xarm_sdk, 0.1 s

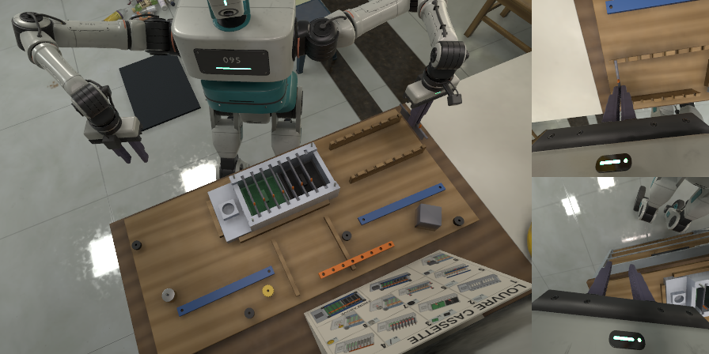R 391 -269 151, 0 0 -100, -13 99 0, 40. L 193 533 115, 0 0 -100, 49 -87 0, 4. Base. Camera 843 216 1006, -43 -11 -89, -10 99 -7
right.set_servo_cartesian([390.8, -269.2, 151.3, -179.8, -0.1, -172.6])
right.set_gripper_position(265)
left.set_servo_cartesian([192.5, 532.9, 114.9, -180.0, -0.1, 29.0])
left.set_gripper_position(29)
base.move(0.0, 0.0, 0.0)

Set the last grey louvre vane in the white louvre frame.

right.set_servo_cartesian([391.0, -269.4, 150.8, -179.9, -0.1, -172.6])
left.set_servo_cartesian([217.0, 490.4, 140.9, -179.9, 0.2, 29.0])
left.set_gripper_position(2)
base.move(-0.1, 0.0, 0.0)
